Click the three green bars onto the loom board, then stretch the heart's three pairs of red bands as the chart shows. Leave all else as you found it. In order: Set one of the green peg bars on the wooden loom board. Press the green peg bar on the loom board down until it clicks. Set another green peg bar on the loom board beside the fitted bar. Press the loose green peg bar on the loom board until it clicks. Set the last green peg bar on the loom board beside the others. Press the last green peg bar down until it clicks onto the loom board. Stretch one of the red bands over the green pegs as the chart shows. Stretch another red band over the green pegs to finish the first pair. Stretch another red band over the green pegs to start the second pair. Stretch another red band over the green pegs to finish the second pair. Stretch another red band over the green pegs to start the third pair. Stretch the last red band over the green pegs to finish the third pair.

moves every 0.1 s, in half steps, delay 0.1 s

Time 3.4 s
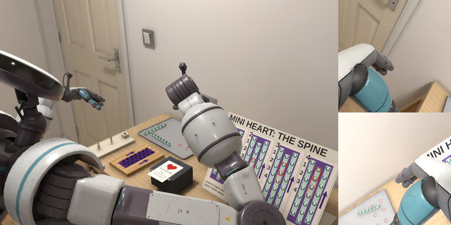C526 R517644546470563572594530513119t521486652i530630654m506630655e548662414 L406677644582558497511480403119t521513652i530370654m506370654e308722558

hold
E490500
E467500
E442500
E431500
E444500
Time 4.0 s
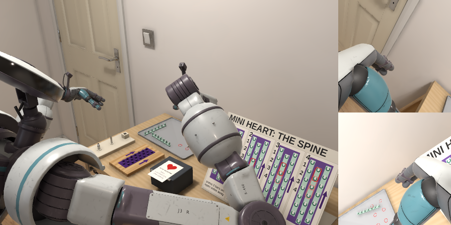C526 R517644546470563572594530513119t521486652i530630654m506630655e548662414 L406677644582558497511480403119t521513652i530370654m506370654e308722558

hold
hold
hold
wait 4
Li499500500m500502500
Li497500500m500524498
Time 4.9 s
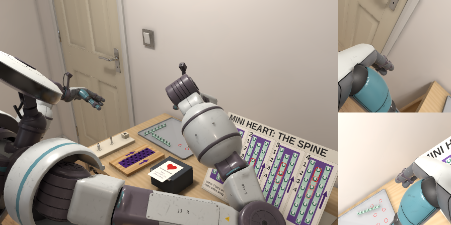C526 R517644546470563572594530513119t521486652i530630654m506630655e548662414 L406677644582558497511480403119t521513652i530370654m506370654e308722558

Li494500500m500554482
Li493500499m502566454
Lm503548449
Lm502521463
hold
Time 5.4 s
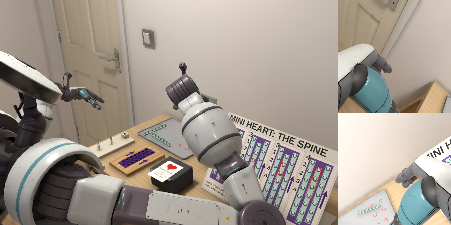C526 R517644546470563572594530513119t521486652i530630654m506630655e548662414 L406677644582558497511480403084t521514652i522374654m508443606e308722558

Lm500502492
Lm500500494
Ri499500500m500498500
Ri497500500m500476498
Ri494500500m501446482
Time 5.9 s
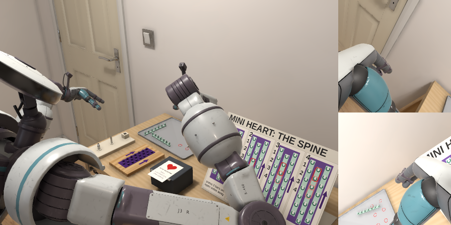C526 R517644546470563572594530513119t521486652i529630654m506628654e548662414 L406677644582558497511480403083t521514652i522375654m508446593e308722558

Ri493500499m502434454
Rm502452449
Rm502479463
hold
Rm501498492
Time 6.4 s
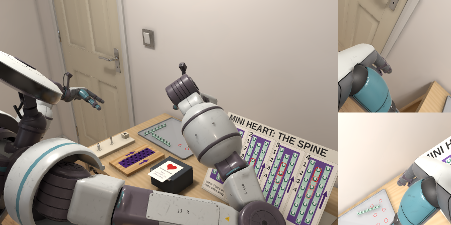C526 R517644545470563572594530513083t521486652i522626654m508555600e548662414 L406677644582558497511480403083t521514652i522375654m508446593e308722558

Ri499499500m500500494 Li499501500
R500498500t500503501i499496500m500500496 L500498500t500497501i499504500
R500492500t500507501i500493500 L500492500t500493501i500507500
R500492500t500510501i500493499 L500492500t500490501i500507499
R500496500t500511501i500493499 L500496500t500489501i500507499
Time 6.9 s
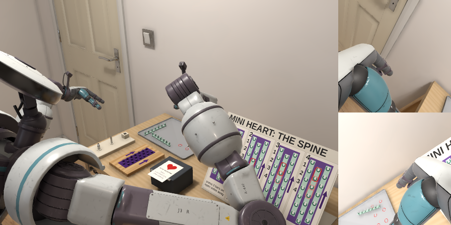C526 R517642545470563572594530513074t522491653i521617656m509554593e548662414 L406676644582558497511480403074t522509653i521383656m508446593e308722558

Rt500510500i500493499 Lt500490500i500507499
Rt500510500i500492500 Lt500490500i500508500
Rt500511500i500495500 Lt500489500i500510496
R500496500t500509498i500495499 L500496500t500491498i501510490
R500488500t500502500i500495500m500500499e500490500 L500486500t500490493i502510486e499488502
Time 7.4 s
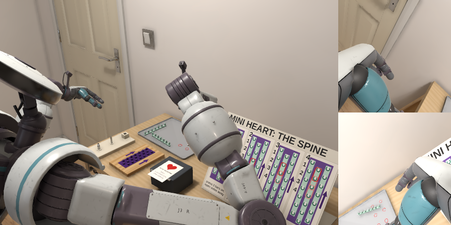C526 R517642545470563572594530513052t522508653i521607655m509554593e548662414 L406676644582558497511480403050t522492653i522397652m508446593e308721559

R498476499t500511500i501484499m500500497e498478499 L500474500t502490486i503509485e497474500
R498464499t500501500i500499499m500501500e497468498 L498464499t502489482i502509490e497464498
R498456499t500507500i500497500m500500501e497460500 L498456499i502509496e498458499
R500448500t497497499i499508499e498456503 L500448500t500493493i501510499e499452504
R500446500t498498499e498454503 L502448501500500500500t500492498i501510500e498452506
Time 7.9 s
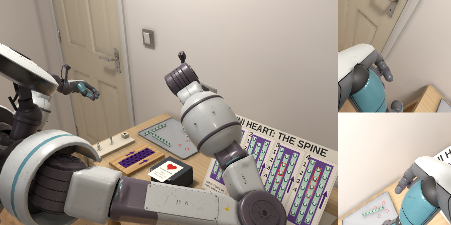C526 R517633545470562572594530514041t522516653i522599654m509555593e547655415 L406666644582558497510481402026t524476634i525413636m508446593e308714559

R500452500501500498500e497456500 L502454501t500490500i501511500e499456502
R500458500e497458498 L500458500i501505500e501460498
R500458500e497458498 L500458500t501493500i501505500e500460497
R500454500e498456499 L500454500t500493500i500503500e500456500
R500454500e498456499 L500452500t500492500i500503500e500456500
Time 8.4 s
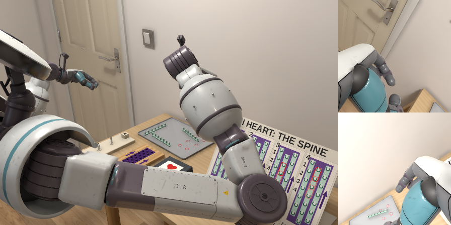C526 R517620545470562572595530514046t520513652i521603653m509554593e547643415 L406654644582558497510481402008t524464634i527425636m508446593e308701560

R501456498e497456498 L500454500t500502499i500502499e500458500
R501460498e497458495 L500460500501500498500t501499498i501506498m500500498e500460497
R500462500e497458495 L500462500t501494496i502510495m501501496e499462494
R500458500e497456498 L500458500t500500501i500499500m500500501e501458498
R500458500e495456496 L500460500t499499501e501458498
